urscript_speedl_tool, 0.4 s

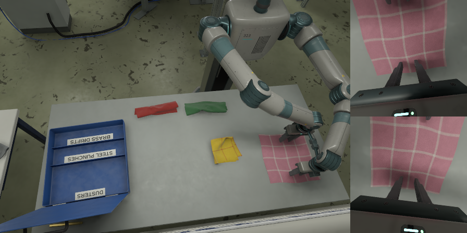R 674 1134 438, 0 100 1, -100 0 -5, 40. L 687 1134 247, 0 100 0, 100 0 6, 41. Base. Camera 2045, 3 89 45, 100 -4 0

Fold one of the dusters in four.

speedl(in_tool([0.001, 0.000, 0.020, 0.00, 0.00, 0.00]), a=5) # right
rq_move(175) # right
speedl(in_tool([0.001, -0.001, 0.020, 0.00, 0.00, 0.00]), a=5) # left
rq_move(173) # left
set_base([0.000, 0.000, 0.000])
